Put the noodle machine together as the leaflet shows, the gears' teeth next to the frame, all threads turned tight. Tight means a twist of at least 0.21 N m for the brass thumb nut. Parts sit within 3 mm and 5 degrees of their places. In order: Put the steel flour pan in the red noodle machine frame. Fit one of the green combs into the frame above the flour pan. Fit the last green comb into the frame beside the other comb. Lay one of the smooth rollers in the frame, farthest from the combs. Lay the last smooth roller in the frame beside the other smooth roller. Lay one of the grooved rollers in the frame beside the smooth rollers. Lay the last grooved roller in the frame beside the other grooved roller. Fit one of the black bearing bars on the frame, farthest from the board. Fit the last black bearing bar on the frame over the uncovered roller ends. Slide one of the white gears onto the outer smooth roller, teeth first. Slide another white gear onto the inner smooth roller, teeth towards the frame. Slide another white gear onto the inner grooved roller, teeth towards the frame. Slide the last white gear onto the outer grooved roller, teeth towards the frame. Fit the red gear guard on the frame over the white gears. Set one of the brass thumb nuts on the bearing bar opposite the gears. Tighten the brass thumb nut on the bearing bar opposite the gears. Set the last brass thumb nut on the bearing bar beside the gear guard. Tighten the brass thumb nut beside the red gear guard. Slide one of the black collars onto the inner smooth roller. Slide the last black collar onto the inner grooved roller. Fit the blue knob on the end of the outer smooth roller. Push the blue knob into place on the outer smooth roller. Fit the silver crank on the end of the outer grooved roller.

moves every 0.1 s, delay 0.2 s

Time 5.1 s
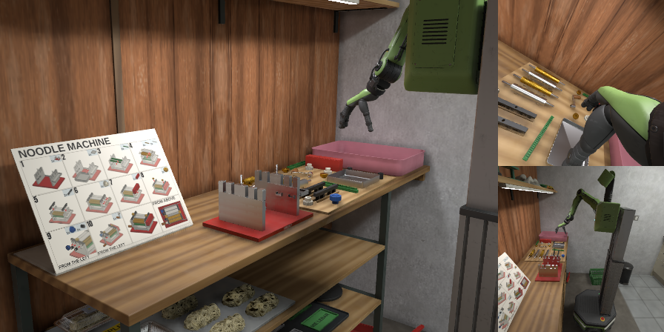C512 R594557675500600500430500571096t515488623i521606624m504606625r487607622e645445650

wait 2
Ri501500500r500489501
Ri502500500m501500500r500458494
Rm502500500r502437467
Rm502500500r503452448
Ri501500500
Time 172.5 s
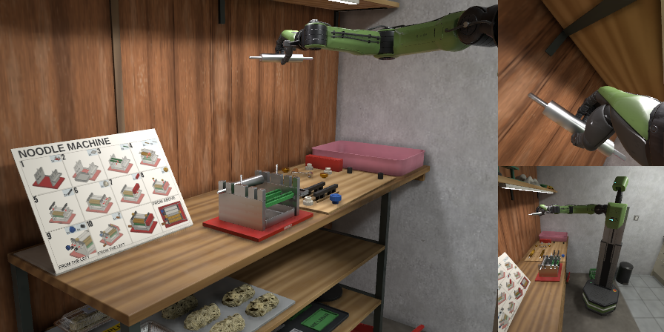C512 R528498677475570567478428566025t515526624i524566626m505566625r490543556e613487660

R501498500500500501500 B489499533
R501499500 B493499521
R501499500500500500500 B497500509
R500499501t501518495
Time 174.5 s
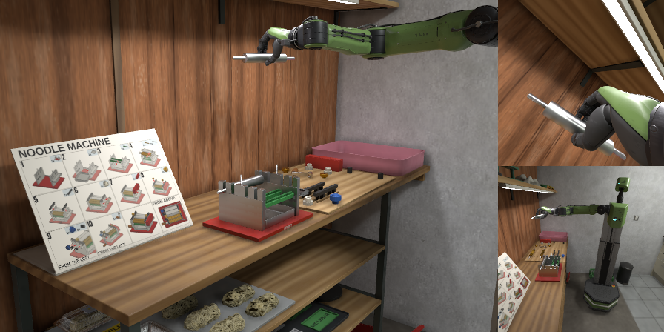C512 R512498638459569559462428558025t515526624i524566626m505567625r490543556e599487644

B494499518
B494499518
B495499517
B495499517
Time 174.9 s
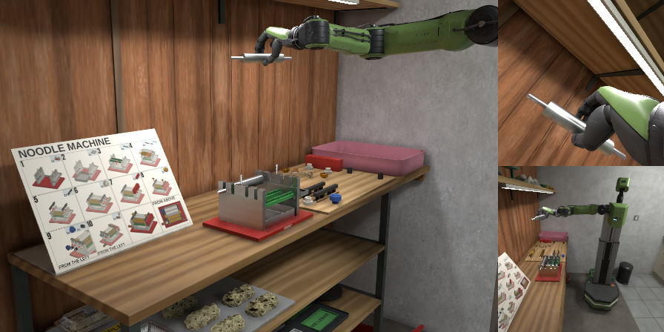C512 R510498630456569557459428556025t515526624i524566626m505567625r490543556e597487640

B495499517
B494499517
B494499516
B495499515
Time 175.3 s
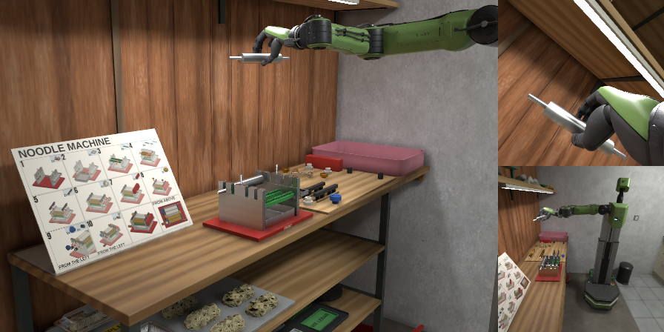C512 R509498621453569555456428554025t515526624i524566626m505567625r490543556e594487636

B496499514
B496499513
B496499512
B497499511
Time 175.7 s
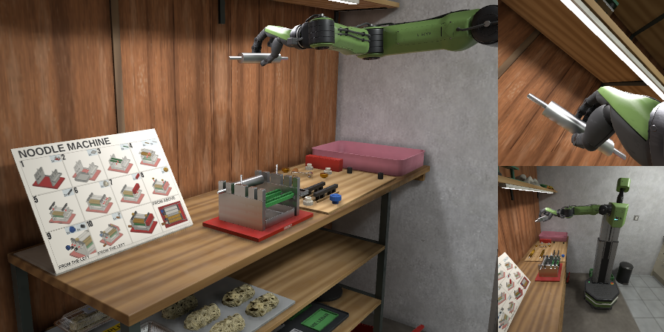C512 R508498614451569552454428552025t515526624i524566626m505567625r490543556e593487633

B497500510
B498500508
B498500507
B499500506
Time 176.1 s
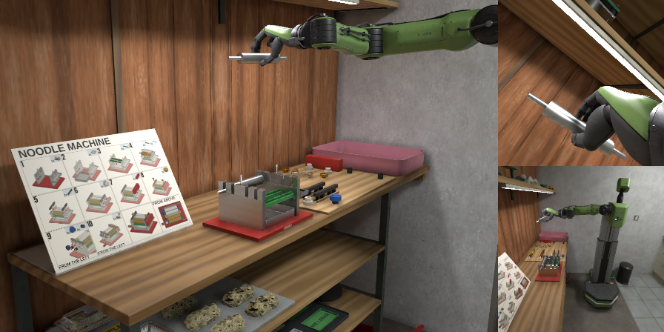C512 R508498609449569551452428550025t515526624i524566626m505567625r490543556e592487630

B499500505
hold
hold
hold
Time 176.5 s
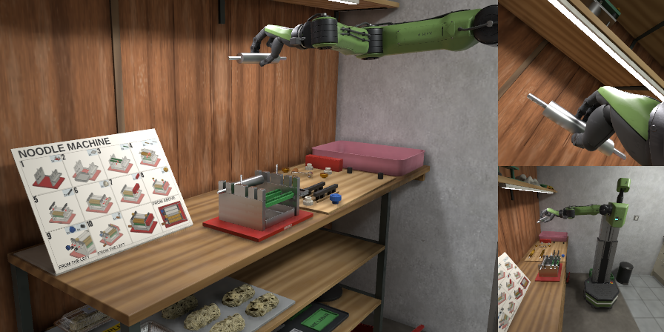C512 R507498607448569550452428550025t515526624i524566626m505567625r490543556e591487629

hold
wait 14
R508506491501498502500
R516514484502496503500
R521519480503494503500
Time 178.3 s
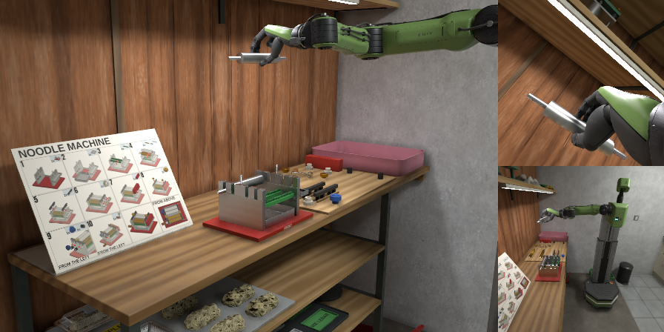C512 R508498606448569550452428550025t515526624i524566626m505567625r490543556e591487629

R523519480503494502500
R521518484502494502500
R516514489501496501500
R509507494500498500500
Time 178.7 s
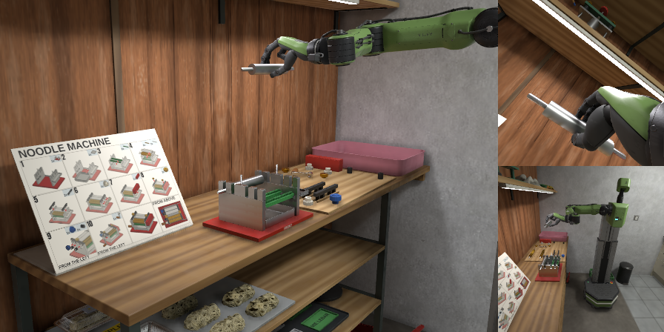C512 R516506598441565548451424542025t515526624i524566626m505567625r490543556e592485630

hold
R501499499
hold
Rt503518495i498491497m501495498
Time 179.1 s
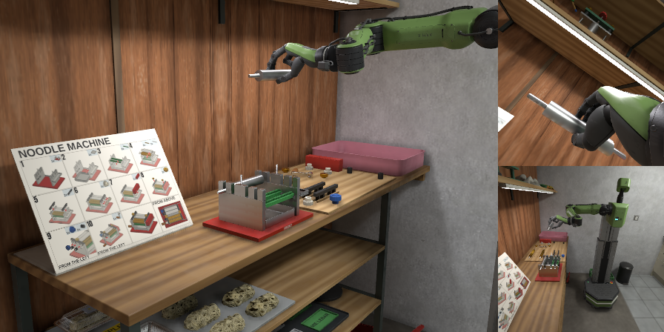C512 R519509596439564546450423541025t515526624i524566626m505567625r490543556e592483630

R501499499500500500500
hold
R501498499
hold
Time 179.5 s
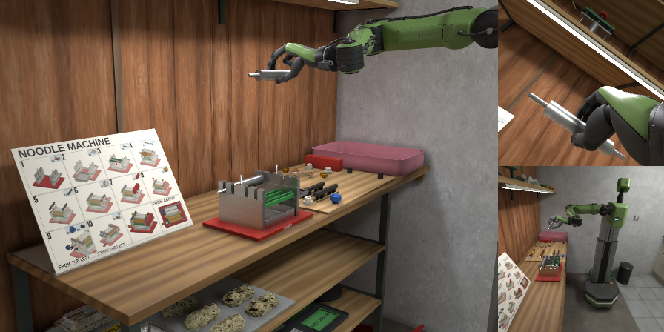C512 R519509596439565546450424541025t515526624i523566625m506566625r490543556e592484630

hold
hold
B504500501
B517500505
B533500510
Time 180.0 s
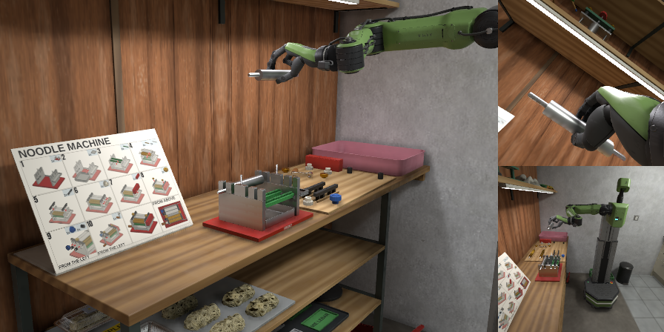C512 R519509596439565546450424541025t515526624i523566625m507566625r490543556e592484630

B546501516
B550501519
B546501517
B534501511
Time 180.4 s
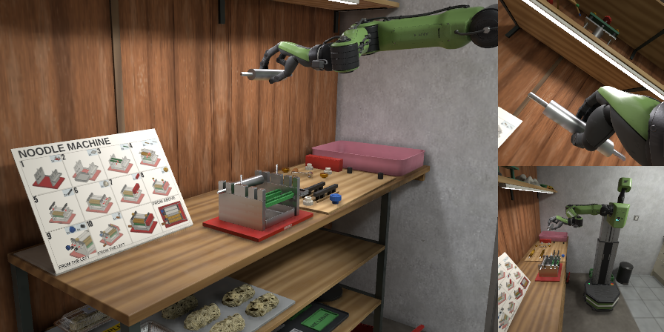C512 R514509588438565545450424541025t515526624i523566625m507566625r490543556e583484619

B517501505
B504500492
B498500474
R502498502t501518495i500491498m499495498 B499500458
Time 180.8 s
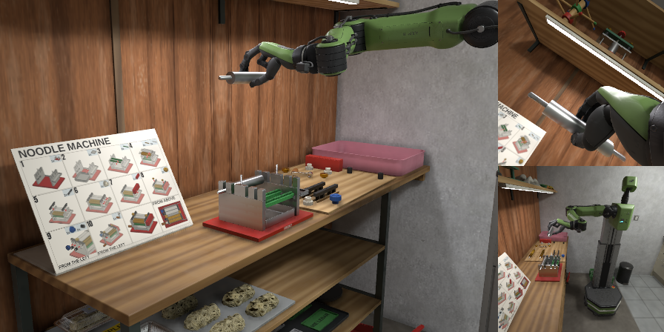C512 R500510563437565543447424537025t516526624i523566625m507566625r490543556e572484602

B500500454
R499500499 B500500464
B500500483
R502498498
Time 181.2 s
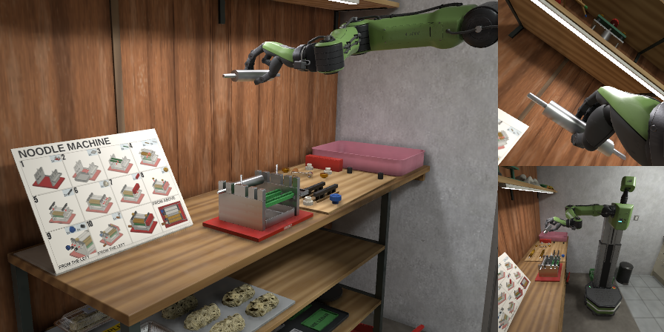C512 R503509580440565548451424542025t515526624i524566626m506566625r490543556e578484614

hold
hold
hold
hold
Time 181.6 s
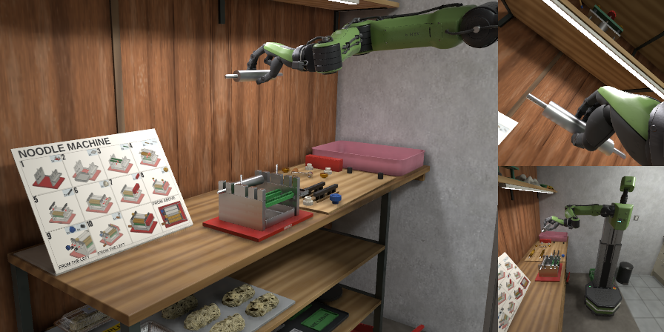C512 R505509589443565550453424544025t515526624i525566626m506567625r490543556e580484617

hold
hold
hold
hold
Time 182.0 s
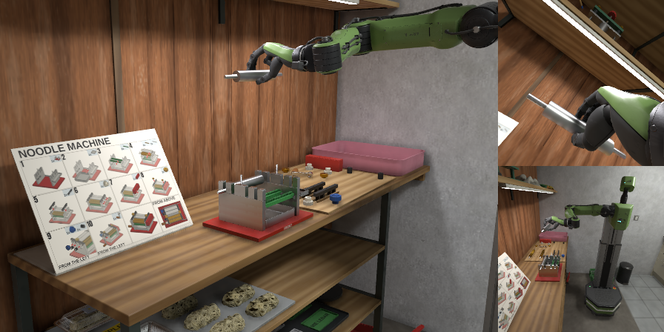C512 R505509588442565550453424544025t515526624i525566626m506566625r490543556e580484617

hold
R501500500
R501503499e500505500
R501509499e500511500
R501514499e500517500
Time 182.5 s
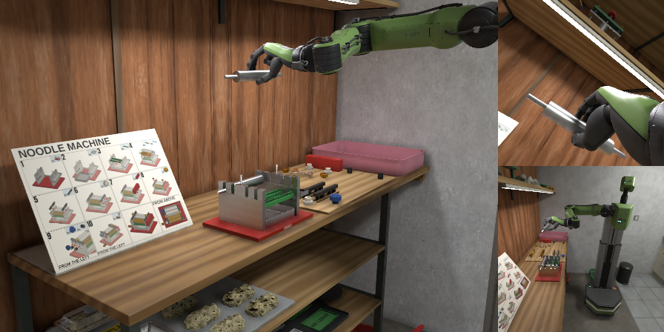C512 R505510588442565550453424544025t515526624i525566626m506567625r490543556e580484617

R501519499e500520500
R501523499e500522500
R501527499e500523500
R501526499e500523500
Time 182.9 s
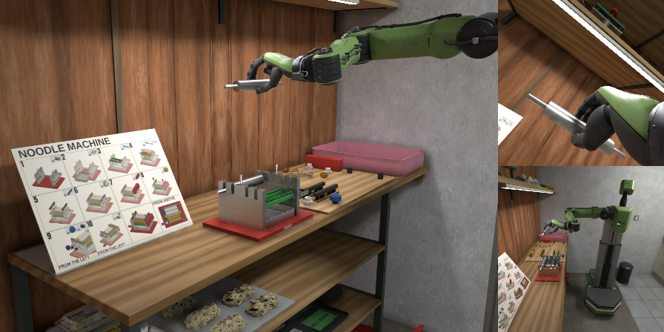C512 R505516588443565550453424544025t515526624i525566626m506567625r490543556e580490617

R500524499e500523500
R500522499e500523500
R501521499e500523500
R501522499e500523500
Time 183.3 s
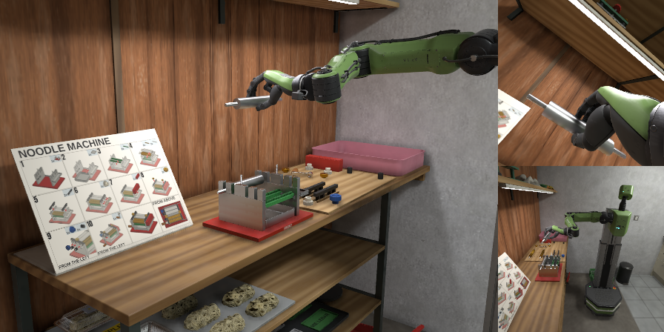C512 R505528588442565550453424544025t515526624i525566626m506566625r490543556e580500617

R501523499e500523500
R501522499e500523500
R500521499e500523500
R500521499t503518495i498491497e500523500
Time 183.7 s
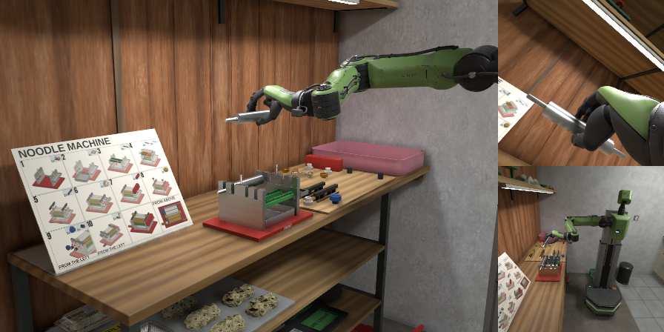C512 R505539588442565550453424544025t515526624i525566626m506566625r490543556e580510617

R501522499e500523500
R501522499e500523500
R501522499e500523500
R501521499e500523500
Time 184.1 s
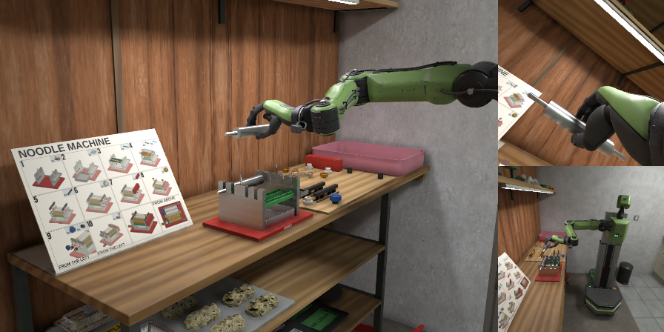C512 R505547588442565550453424544025t515526624i524566625m506566625r490543556e580520617

R501521498e500523500
R500519498e500523500
R500515499e500522500
R501510499e500515500
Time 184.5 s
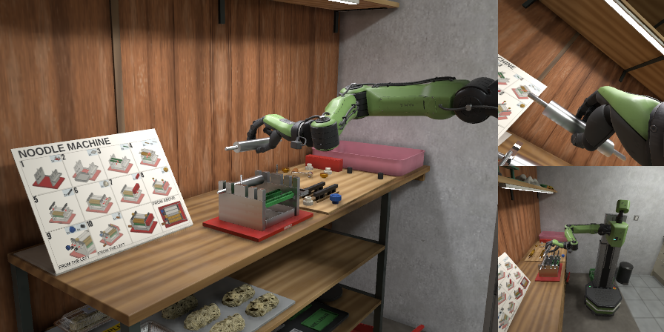C512 R505557588442565550453424544025t515526624i524566625m506566625r490543556e580530617

R501505500
hold
hold
R501499499
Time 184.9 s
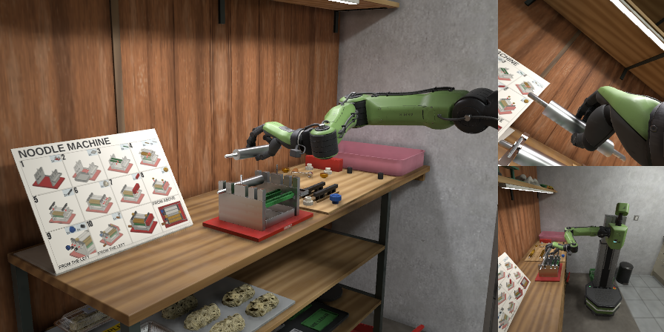C512 R505562588443565550453424544025t515526624i524566625m506566625r490543556e580537617

R501499499
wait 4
R500509501500499499500
R499518503500499498500
R499524505500498498500
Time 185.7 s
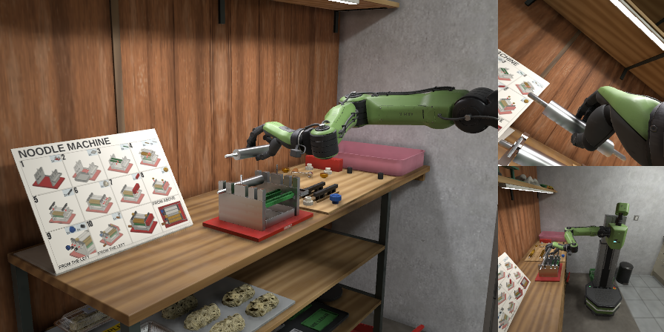C512 R505562588442565550453424544025t515526624i524566625m506566625r490543556e580536617

R500525504501497499500
R500522503501496500500
R500516503501497500500
R500509501
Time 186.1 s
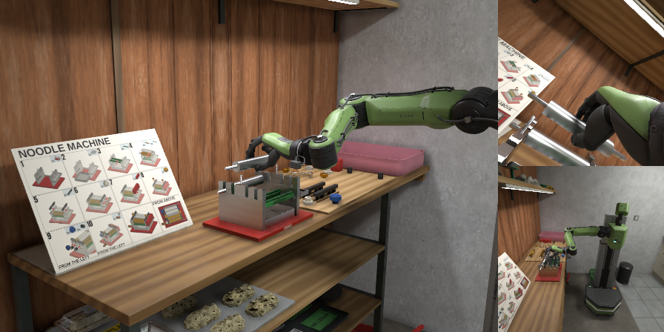C512 R504572590442566549450425542025t515526624i524566625m506566625r490543556e581537617

Rt501519495i499492498
R501499499
R501498499500500500500
hold
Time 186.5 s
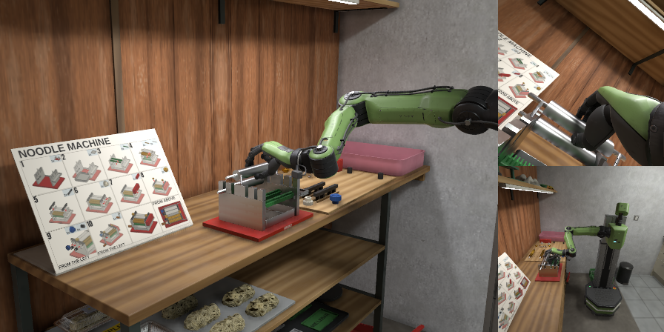C512 R504576591441565548448424540025t515526624i524566625m506566625r490543556e580536617

hold
hold
R500500500499500500500
R500501500498500499500
R500502500
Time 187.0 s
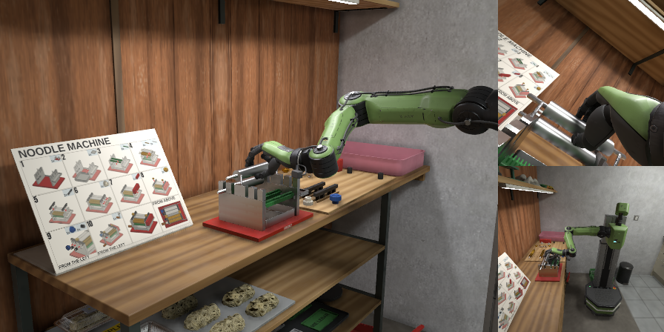C512 R504576591441565548448424540025t515526624i524566625m506566625r490543556e580536617

R501503499498500499500
R501505499498500499500
R500507500498500498500
R500511500497500496500
